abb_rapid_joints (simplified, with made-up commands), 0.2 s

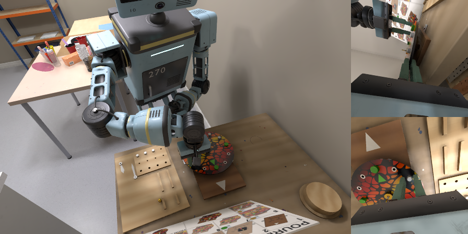R joints 100 27 -85 85 -101 89 -108, 545 -136 56, 0 0 -100, -26 -97 0, 22. L joints 24 4 -64 104 -80 -61 -13, 413 -47 34, 100 -8 0, 0 -1 -100, 6. Torso joints 448. Base. Camera 873 -361 685, -65 33 -69, 51 85 -8
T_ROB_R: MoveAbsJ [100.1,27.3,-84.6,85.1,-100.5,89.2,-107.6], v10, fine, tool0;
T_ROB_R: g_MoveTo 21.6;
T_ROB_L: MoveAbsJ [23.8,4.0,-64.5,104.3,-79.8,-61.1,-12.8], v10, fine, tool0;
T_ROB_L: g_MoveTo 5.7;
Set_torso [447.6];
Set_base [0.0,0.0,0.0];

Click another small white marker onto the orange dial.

T_ROB_R: MoveAbsJ [101.1,29.8,-83.8,89.3,-99.5,90.8,-106.0], v150, fine, tool0;
T_ROB_L: MoveAbsJ [23.8,3.9,-64.4,104.3,-79.6,-61.1,-12.7], v10, fine, tool0;
T_ROB_L: g_MoveTo 0.0;
Set_base [-0.1,0.0,0.0];
